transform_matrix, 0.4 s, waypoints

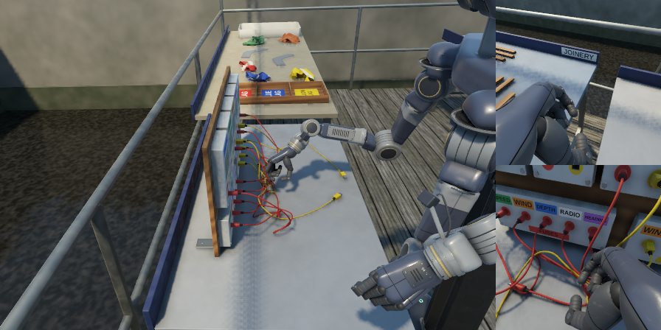R 560 -95 67, -6 51 -86, 98 17 3, 8, tips 18 30 106, 18 64 108, 6 44 74, -10 40 66, -21 39 59. L 297 462 242, 49 -37 -79, -64 -77 -3, 15, tips 17 -26 106, 17 -68 108, 7 -44 74, -10 -40 66, -22 -39 60. Base. Camera 390 963 809, 22 -82 -53, -97 -24 -3
right matrix: -0.165 0.984 -0.060 0.560 0.840 0.172 0.515 -0.095 0.517 0.035 -0.855 0.067; gripper: 0.008; thumb: 0.018 0.030 0.106; index: 0.018 0.064 0.108; middle: 0.006 0.044 0.074; ring: -0.010 0.040 0.066; little: -0.021 0.039 0.059
left matrix: 0.595 -0.637 0.490 0.297 -0.517 -0.770 -0.373 0.462 0.615 -0.031 -0.788 0.242; gripper: 0.015; thumb: 0.017 -0.026 0.106; index: 0.017 -0.068 0.108; middle: 0.007 -0.044 0.074; ring: -0.010 -0.040 0.066; little: -0.022 -0.039 0.060
base: 0.000 0.000 0.000

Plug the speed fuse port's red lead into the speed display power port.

right matrix: -0.164 0.985 -0.056 0.557 0.841 0.169 0.514 -0.064 0.516 0.037 -0.856 0.024; index: 0.017 0.063 0.107; middle: 0.006 0.043 0.074
left matrix: 0.595 -0.637 0.490 0.297 -0.517 -0.770 -0.374 0.462 0.615 -0.031 -0.788 0.242; little: -0.021 -0.039 0.060
